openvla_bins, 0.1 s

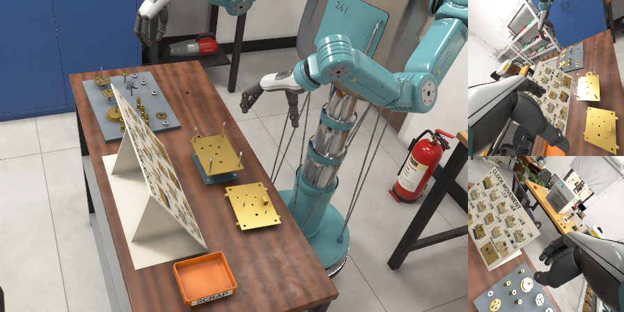R -229 -331 1349, -12 72 68, -73 40 -55, 24, tips 15 27 124, 24 66 125, 6 66 125. L 85 -96 1097, -12 73 68, 91 35 -21, 96, tips 15 12 123, 21 -106 124, 4 -106 125. Base. Camera 1892, 12 -72 -68

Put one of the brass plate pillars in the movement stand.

128 128 128 128 128 128 64 128 128 128 128 128 128 128 128 128 128 128 128 128 128 128 255 128 128 128 128 128 128 128 128 128 128 128 128
